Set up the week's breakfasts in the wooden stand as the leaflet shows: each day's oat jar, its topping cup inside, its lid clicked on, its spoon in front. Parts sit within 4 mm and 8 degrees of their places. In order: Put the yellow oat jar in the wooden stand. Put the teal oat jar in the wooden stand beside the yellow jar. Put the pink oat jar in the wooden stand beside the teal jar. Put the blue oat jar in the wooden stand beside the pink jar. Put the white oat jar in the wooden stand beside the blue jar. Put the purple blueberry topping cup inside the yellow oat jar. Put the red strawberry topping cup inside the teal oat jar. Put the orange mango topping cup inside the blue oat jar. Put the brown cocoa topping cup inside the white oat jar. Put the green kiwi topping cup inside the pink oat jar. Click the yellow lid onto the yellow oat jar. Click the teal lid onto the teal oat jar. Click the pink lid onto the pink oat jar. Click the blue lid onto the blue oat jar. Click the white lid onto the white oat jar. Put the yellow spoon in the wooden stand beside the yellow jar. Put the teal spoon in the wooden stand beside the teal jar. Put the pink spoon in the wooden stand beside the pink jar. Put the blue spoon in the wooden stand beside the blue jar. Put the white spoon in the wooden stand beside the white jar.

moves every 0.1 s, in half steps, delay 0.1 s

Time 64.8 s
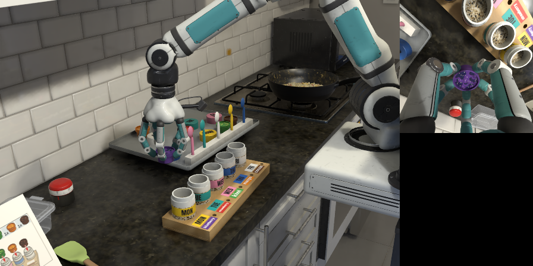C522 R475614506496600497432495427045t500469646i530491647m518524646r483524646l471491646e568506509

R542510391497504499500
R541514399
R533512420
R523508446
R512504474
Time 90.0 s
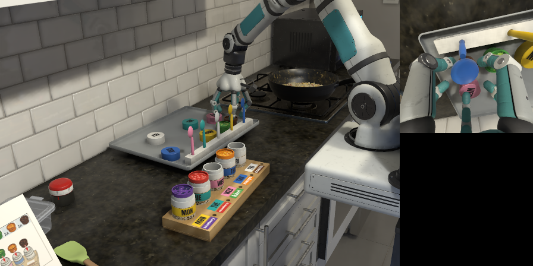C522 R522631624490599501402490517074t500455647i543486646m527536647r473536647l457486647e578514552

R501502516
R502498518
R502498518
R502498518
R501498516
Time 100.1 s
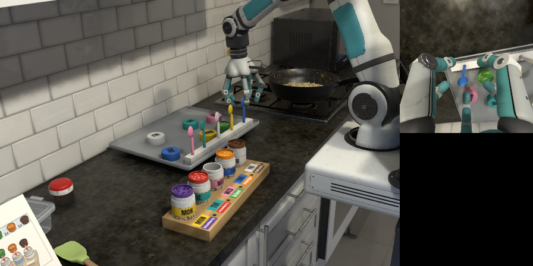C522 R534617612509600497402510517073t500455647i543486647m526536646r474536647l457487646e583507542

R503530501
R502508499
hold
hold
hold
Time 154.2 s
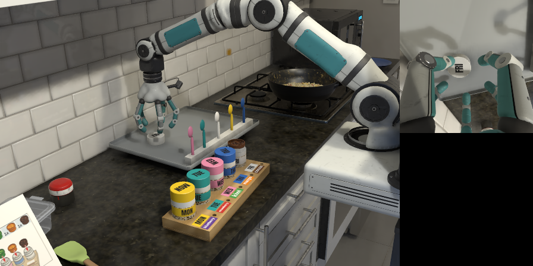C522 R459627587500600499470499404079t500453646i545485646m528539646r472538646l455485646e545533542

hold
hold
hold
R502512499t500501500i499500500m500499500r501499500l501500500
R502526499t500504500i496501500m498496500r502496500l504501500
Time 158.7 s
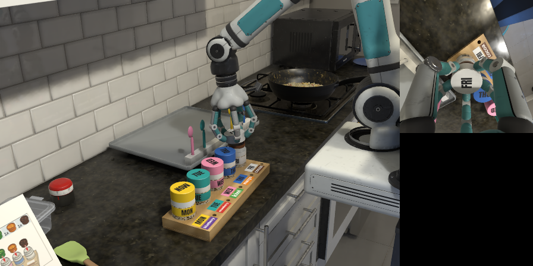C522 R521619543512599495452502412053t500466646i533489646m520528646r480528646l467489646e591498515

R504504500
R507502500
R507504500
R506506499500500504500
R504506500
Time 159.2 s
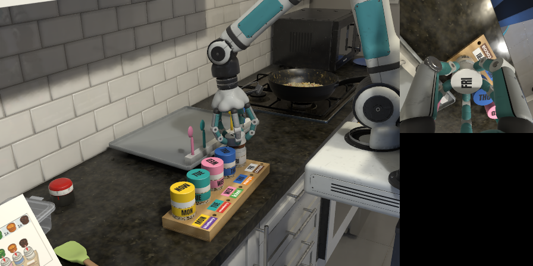C522 R522620543512599495452502412053t500466646i533489646m520528646r480528646l467489646e591498515

R501506502501500506500
R501508502501500506500
R506508501503500505500
R507508500504500507500
R506508499506500513500
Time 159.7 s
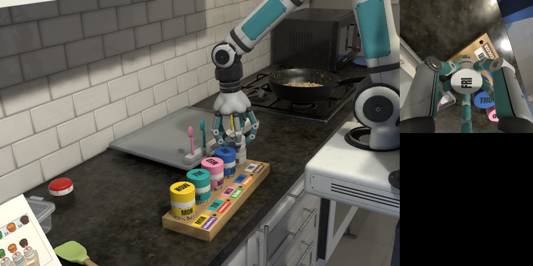C522 R522623543507600497452501412053t500466646i533489646m520528646r480528646l467489646e592498515

R506508499503500512500
R504508500501500506500
R501508502
R503510501
R503514501
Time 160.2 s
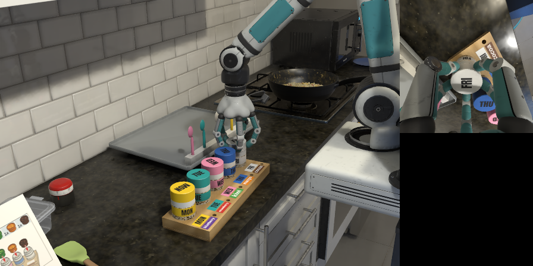C522 R522625543500600500452500412053t500466646i533489646m520528646r480528646l468489645e595497514

R503516501
hold
R503510501
R503508501
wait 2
R503502501t500506498i491503497m494492497r506493497l508503497
R501498502t500499500i499500500m500499500r500499500l501500500
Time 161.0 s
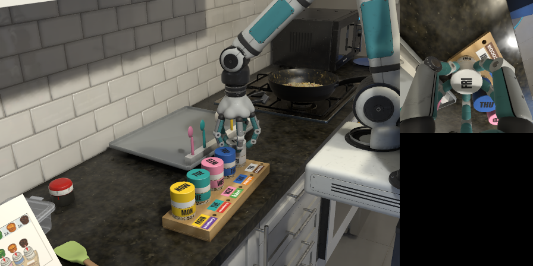C522 R522625543500600500452500412053t500466646i533489646m520528646r480527646l468489645e595497514

Ri501500500m500501500r500501500l499500500
hold
R503498501t500499500m500500499r500501500l499500500
R503494501i501500500m500501500r499501500
R502476503t500496500i503499500m502503500r498503500l496499500
R503458512500498500500t500497500i504499500
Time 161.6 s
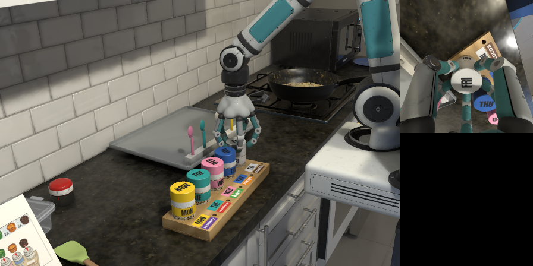C522 R522625543500600499452500412058t500463646i535489646m522530646r479530646l465489646e595497513

R504450540500492500500t500498500i502499500l498499500
R501450573498488501500m501501500r499501500
R501452599498484501500t500499500i501500500m501501500r499501500l499500500
R501456615498478501500r499501500
R502464619498470501500i501500500
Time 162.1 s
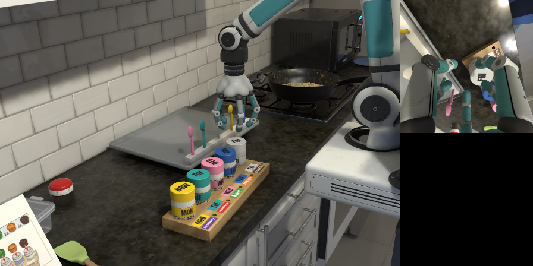C522 R522612557500600499460499408064t500460646i538488646m524533646r477532646l463488646e598497514

R503474621498462501500l499499500
R503482614498456501500t500499500
R503488602498456501500
R502492582498468501500
R502496560500480500500
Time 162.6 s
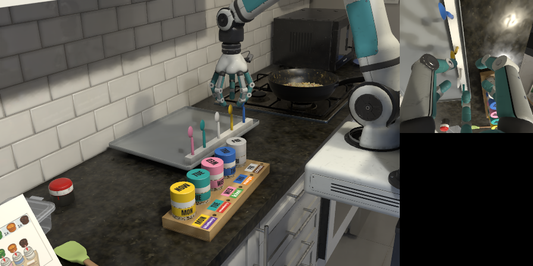C522 R522606588500600495495495400066t500459646i539488646m524533646r476533646l461487646e589500527

R503496531500490500500
hold
hold
Rl499500500
hold
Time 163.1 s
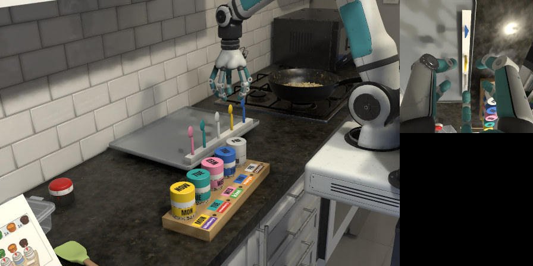C522 R522605596500600494504494400067t500458646i539488646m524533646r476533646l461487646e587502532

hold
R502502499t500503500i497501500m498497500r502498500l502501500
R502504499t500504500i495501500m497496500r503497500l503501500
R502506499t500504500r503497500
R502506499t500504500i495501500m497496500r502496500l503501500
R502506499t500504500i495501500m497496500r502496500l503501500
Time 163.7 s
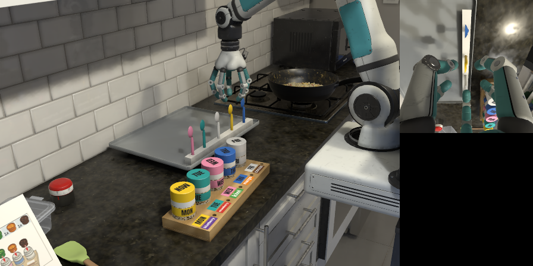C522 R522606596500600494504494400058t500462646i535489646m522530646r479530646l463488646e586502532

R503506501t500504500i496501500m497496500r502496500l503501500
R504504500t500504500i496502500m497496500r503497500l503501500
R504506500t500504500i496502500m497496500r503497500l503501500
R502512499t500504500i496502500m497496500r503497500l503501500
R502522499t500504500i495501500m497496500r502496500l503501500
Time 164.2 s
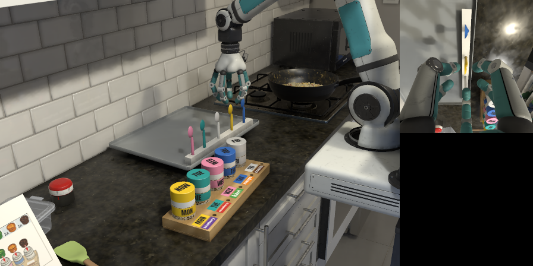C522 R522608596500600494504494400046t500468646i529491647m518524647r482526646l467489646e586503532

R502538499t500504500i495501500m497496500r502496500l503501501
R503550501t500504500i495501500m497496500r502496500l503501501
R503550501t500504500i495502500m497496500r503497500l504501500
R503540501t500504500i495502500m497496500r503497500l505502500
R503528498t500504500i495502500m497496500r503496500l505502500
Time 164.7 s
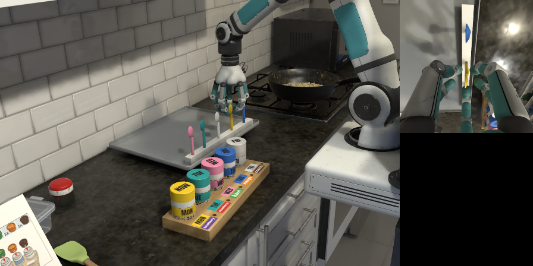C522 R522619596500600494504494400033t500475646i523493647m514519647r485520646l471490647e583505536

R502518499t500504500i495502500m497496500r503496500l505502500
R502514499t500504500i495502500m497496500r503496500l505502500
R503512501t500504501i495502500m497496500r503496500l505502500
R503506501t500504501i494502500m497495500r503496500l505502500
R502502499t500505500i494502500m496495500r503496500l505501500
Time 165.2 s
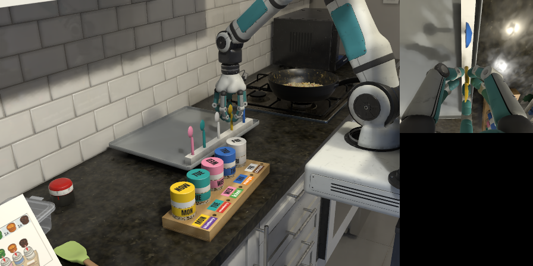C522 R522625596500600494504494400020t500481646i516495647m510513647r489515647l478493647e581506538

R502502499t500506500i494502500m496495500r503496500l505501500
Rt500506500i494502500m496495500r503496500l505502500
Rt500505500i492502502m495493502r503495500l506502500
Rt500506499r504495499l506502499
Rt500507499r504496499l506502499
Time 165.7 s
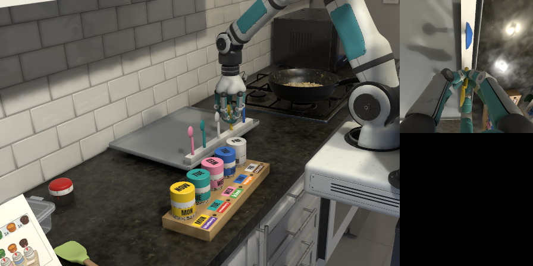C522 R522626596500600494504494400008t500488648i510497650m506509650r492510648l485495647e580506538

R503500501500502500500t500502499i495502497m498496497r501499499
Rt500505497i489503495m494491495r505494496l506502497
R502500499t500508494i485505492m492486491r508489492l510503493
Rt500511494i482506491m490483490r510486490l514504491
Rt500510494
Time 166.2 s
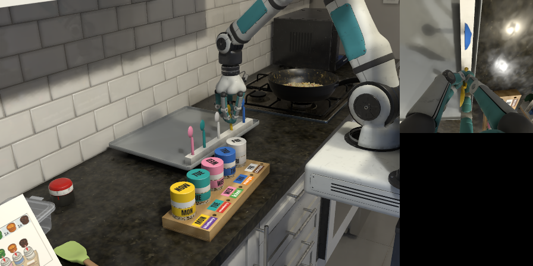C522 R522626596500600494503494400004t500490647i507498651m504508650r493509648l487496647e580506538

hold
R500496500i483507491
R500492500
R502474499
R502456496501504502500
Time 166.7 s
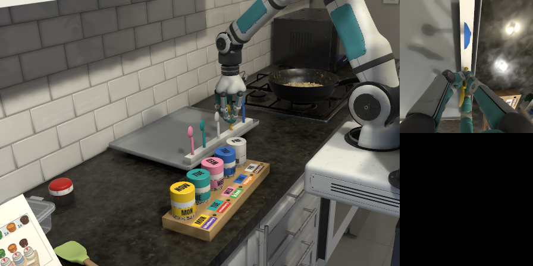C522 R522625596500600494503494400004t500490647i507497651m503507650r493509648l488496647e580506538

R503448475501516502500
R503450448500530500500
R504452420499548498500
R503452399500562500500
R501456388500572500500
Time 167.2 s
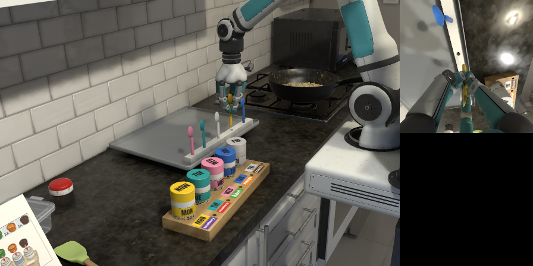C522 R522613586499600495480495402003t500490647i506498650m503507650r493509648l488496647e588501527

R502462386497576499500
R499470390497576499500t499509495i485508491l513505492
R500476394498574501500
R497482398498572501500
R497488401497570499500
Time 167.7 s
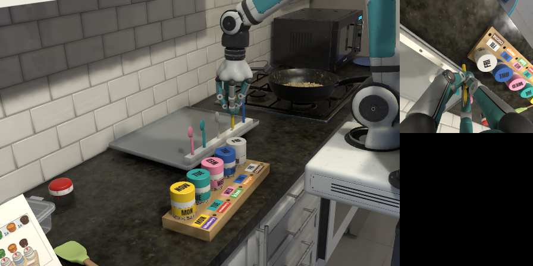C522 R522603555496600498422495438004t500490647i506498650m503507650r493509648l488496647e604496511

R494494404497570499500
R494498407497568499500
R492502408498566501500t499508495i486507492m492483489
R489506408498566501500
R486510410498566501500
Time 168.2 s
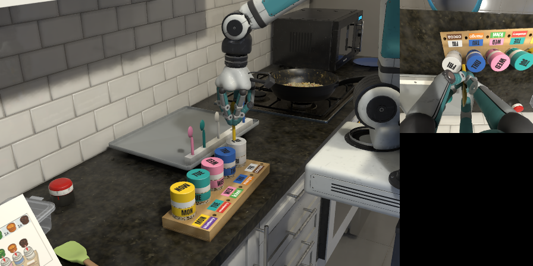C522 R519602526495600502400495505004t500490647i506498650m503507650r492508648l488496647e613496507

R484514411497566499500t499508496
R481520410496566500500t499508496
R479524410498566501500t499508496i486508492m493483490r511487490
R476530409498566501500t499509495l514506491
R473536408498570501500t498509495
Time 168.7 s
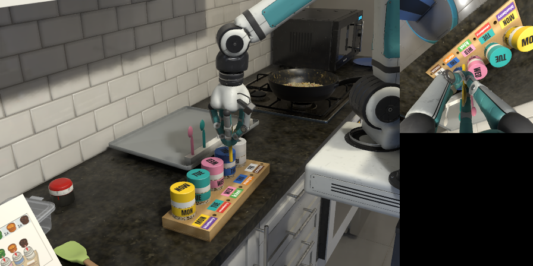C522 R515606504496600504419495558003t500490647i506498650m503507650r493508648l487496647e607496508

R470542410498572501500t498508496
R465548411498572501500t498508496
R466552420498568501500t498508496r510486490
R474544440498552501500t498508496i486508492
R482530464497534502500t498508495
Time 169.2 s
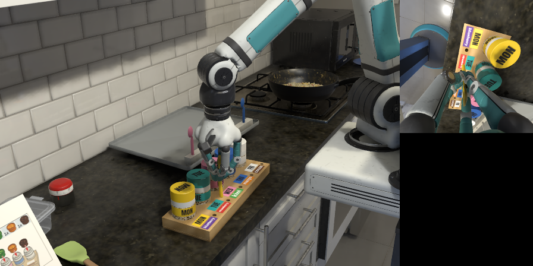C522 R506618479499600506472494596004t500490647i506498650m503507650r493509648l488497647e588499501

R492514484497516502500t498508495
R500504496498504501500t498508495
R503500501t498508495r510486489
Rt498508495i487508492
R501498502499496503500t498508495
